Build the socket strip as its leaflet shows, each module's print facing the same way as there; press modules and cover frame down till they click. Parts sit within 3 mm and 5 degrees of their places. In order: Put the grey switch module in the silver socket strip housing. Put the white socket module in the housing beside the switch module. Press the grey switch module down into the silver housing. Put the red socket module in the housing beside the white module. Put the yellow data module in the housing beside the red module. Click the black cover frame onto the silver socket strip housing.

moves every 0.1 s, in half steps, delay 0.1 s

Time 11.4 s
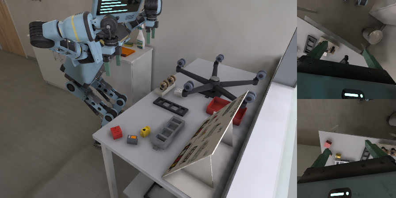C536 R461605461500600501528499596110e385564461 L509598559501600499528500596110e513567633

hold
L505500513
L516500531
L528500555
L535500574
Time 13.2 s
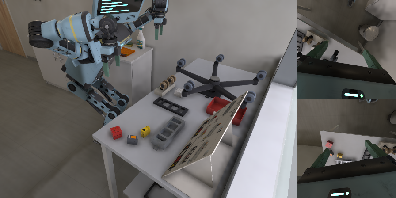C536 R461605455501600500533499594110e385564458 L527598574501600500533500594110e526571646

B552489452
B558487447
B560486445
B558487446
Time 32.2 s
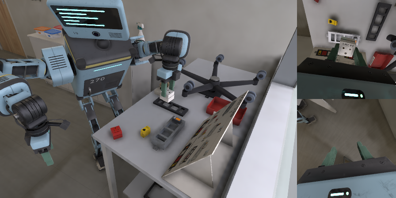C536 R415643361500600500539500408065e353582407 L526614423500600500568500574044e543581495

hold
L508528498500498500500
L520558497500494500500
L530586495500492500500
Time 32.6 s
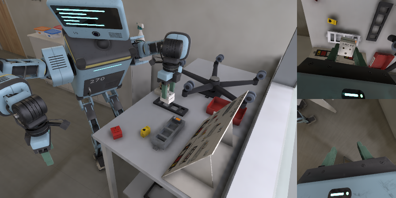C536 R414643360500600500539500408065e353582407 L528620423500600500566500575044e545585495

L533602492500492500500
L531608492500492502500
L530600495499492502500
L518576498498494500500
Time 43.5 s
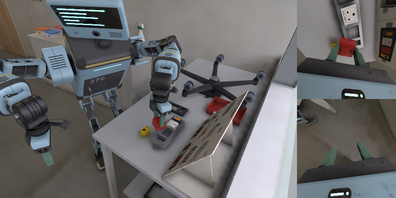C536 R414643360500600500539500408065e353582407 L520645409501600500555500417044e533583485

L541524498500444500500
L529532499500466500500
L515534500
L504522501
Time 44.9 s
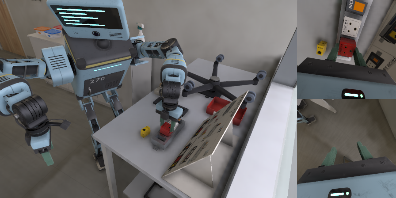C536 R414643360500600500539500408065e353582407 L527655409500600500580500440044e535588484

L500520502
L500518500
L500522500
L500524500
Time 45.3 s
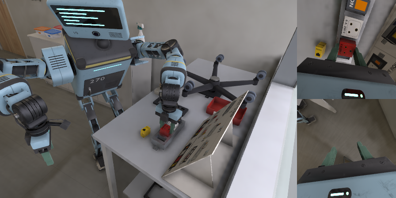C536 R414643360500600500539500408065e353582407 L527658409500600500580500440044e536590484

L500524500
L500528500
L500526500
hold
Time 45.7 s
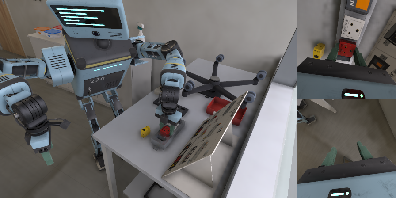C536 R414643361500600500539500408065e353582407 L527660409501600500580499440044e536590484

L500512500
L500504500
L500502500
hold
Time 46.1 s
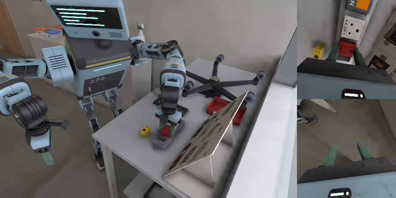C536 R414643360500600500539500408065e353582407 L527660409501600500580499440044e536590484

hold
L500502500502500501521
hold
L500500500
L500498500500500500500
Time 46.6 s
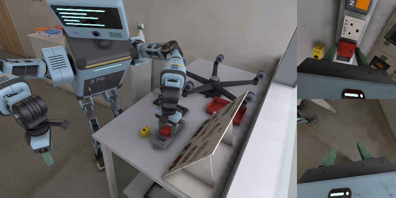C536 R414643360500600500539500408065e353582407 L527660409500600501580500440065e536591484

hold
L500498500
L500496500
L500490500
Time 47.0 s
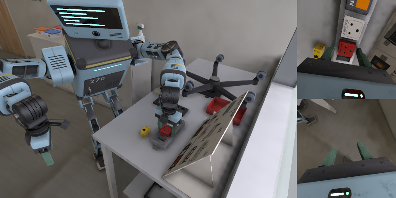C536 R414643360500600500539500408065e353582407 L527660409500600500580500440065e536590484

L500482500500508500500
L498472500500522500500
L496470501500540500500
L494478500500562500500
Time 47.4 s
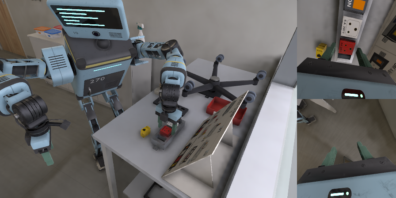C536 R414643360500600500539500408065e353582407 L527655409501600500572500431065e536588485

L492486500500576502500
L490490502500578502500
L488490503498580500500
L486492501498580500500
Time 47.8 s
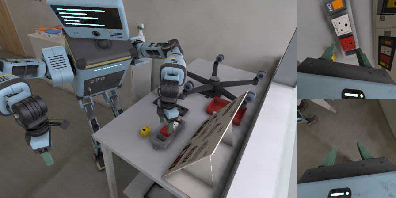C536 R414643360500600500539500408065e353582407 L525652409500600500524500403065e537589485

L486494501500578500500e498496500
L486496501500578500500
L486498501500568502500
L490500502500552502500
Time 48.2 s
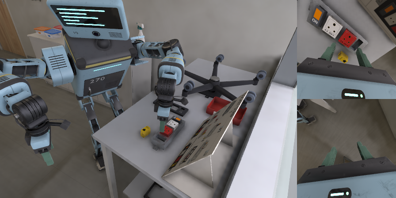C536 R414643360500600500538500408065e353582407 L521651410501600500465500406065e537589485

L494500501500538500500
L494500501500530500500
L492500500500536500500
L490500500500552500500
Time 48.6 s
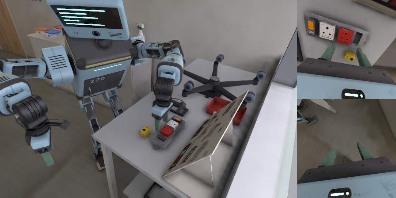C536 R414643360500600500539500408065e353582407 L520651410501600500439500421065e537590485

L486502503500568500500
L484500504499576502500
L484500502499578502500
L486500501500578500500
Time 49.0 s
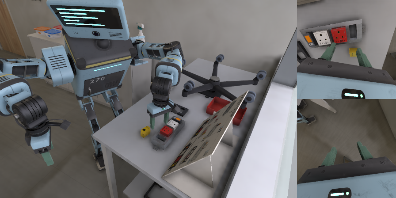C536 R414643360500600500539500408065e353582407 L517651411500600499407500462065e538592485

L484500502500580500500
L484500502500580500500e498500499
L484500504500578500500
L484498504500578500500
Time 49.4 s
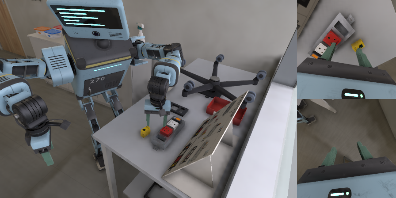C536 R414643360500600500539500408065e353582407 L514651411501600499402501522065e537592485

L484500504500580502500
L484500502499580502500
L486500501498576500500
L486500501500572500500
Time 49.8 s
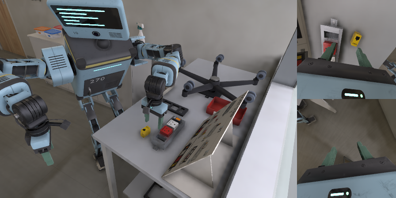C536 R414643360500600500539500408065e353582407 L510651412500600499432501574065e538594484

L488502503500562500500
L492500502500544502500
L494500501500532500500
L492500500500532500500
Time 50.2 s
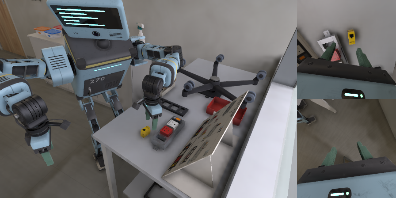C536 R414643360500600500539500408065e353582407 L508651412500600499468501595065e538596484

L490500500500544500500e498498500
L488502501500560500500e498500500
L486504501500574502500e498504499
L486504503500578502500
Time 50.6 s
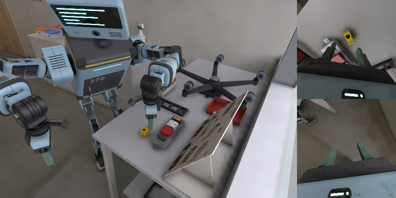C536 R414644360500600500538500408065e353582407 L505651412500600499507501600065e537596483

L486504503498578500500
L488508503498578500500
L490510500500564500500
L492516500500540500500
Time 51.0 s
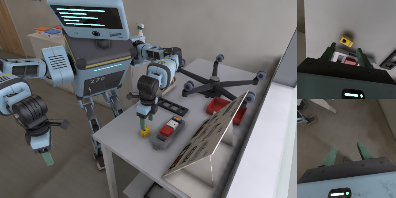C536 R414643360500600500539500408065e353582407 L503652413499600499561501579065e537598483

L496514501500520500500
L500506502500508500500
hold
hold
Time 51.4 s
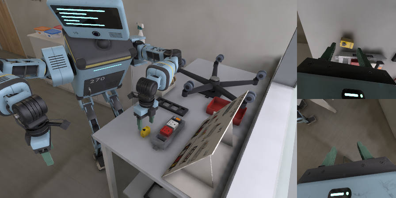C536 R414643360500600500539500408065e353582407 L502655413499600499572501570065e537600483

hold
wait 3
L498518500502500500500
L498536500
L500538500
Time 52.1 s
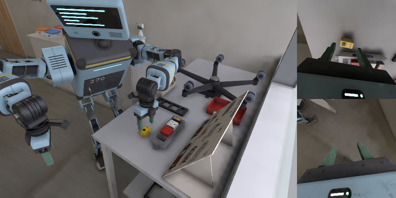C536 R414643360500600500538500408065e353582407 L502657413500600500572500570065e537602482

L500530500
L500518500
L500510500
hold
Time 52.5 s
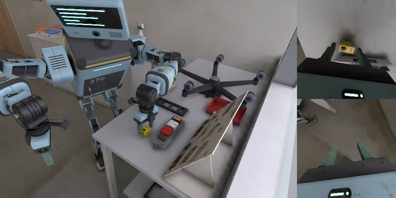C536 R414643360500600500539500408065e353582407 L502663413500600500572500570065e537604482

hold
hold
L500500500500500500460
L500500500500500500460
L500500500500500500460
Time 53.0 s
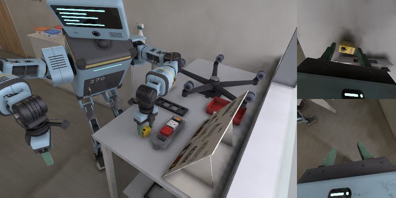C536 R414643360500600500539500408065e353582407 L502663413500600500572500570054e537604482

L500500500500500500460
L500500500500500500490
L500500500500500500490
L500500500500500500490
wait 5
L500470500
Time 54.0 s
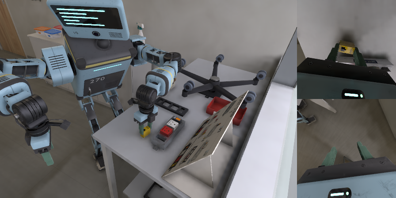C536 R414643360500600500539500408065e353582407 L502663413500600500572500570044e537604482

L500438500500496500500
L502424500500482498500
L505430497500464498500e490458500
L508448492500448500500e490462502
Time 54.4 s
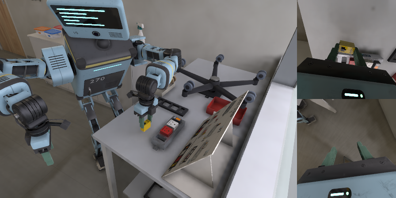C536 R414643360500600500539500408065e353582407 L502649413500600500561500579044e536596483

L514468490502440500500e489478497
L514484490502454500500
L510494491500470500500
L512500491498470500500
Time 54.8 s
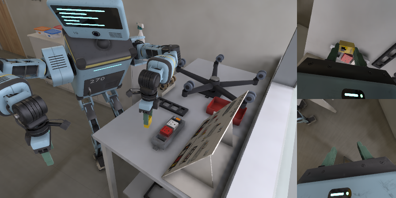C536 R414643360500600500539500408065e353582407 L505644411500600501530499595044e534593482

L516502488500462500500
L523500484500444500500
L528500479500430498500
L530500478500430498500
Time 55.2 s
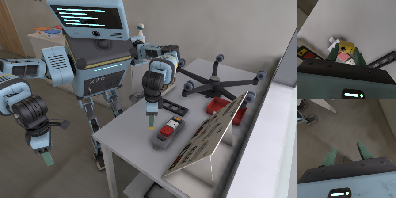C536 R414643360500600500539500408065e353582407 L510644407499600500489500599044e533594481

L526500481500438500500
L519500487500456500500
L512502491500472498500
L510502491500470498500
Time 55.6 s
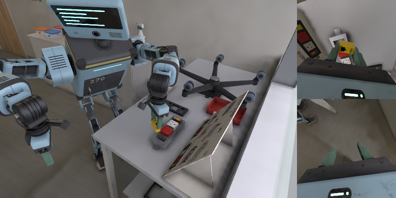C536 R414643360500600500539500408065e353582407 L514644404500600500455500589044e531594480

L516504488500458500500
L523512484500446500500
L524520482500440500500
L517530487500460500500
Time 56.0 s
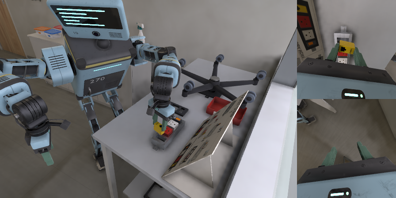C536 R414643360500600500539500408065e353582407 L518647401499600500424499565044e529596478

L511536493
L505524497
hold
hold
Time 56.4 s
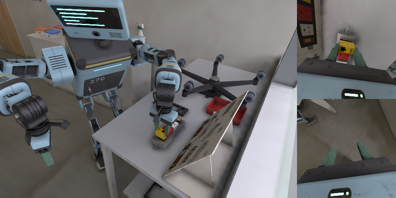C536 R414643360500600500539500408065e353582407 L520652400499600500420500561044e529599477

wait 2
L500506502
L502510501
L502514501
L500516500
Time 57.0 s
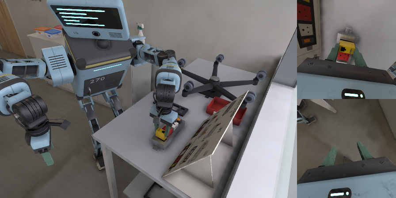C536 R414643360500600500539500408065e353582407 L520653400499600500420500561044e529600477

L498518500
L498518500
L500520500
L500520502e500504500
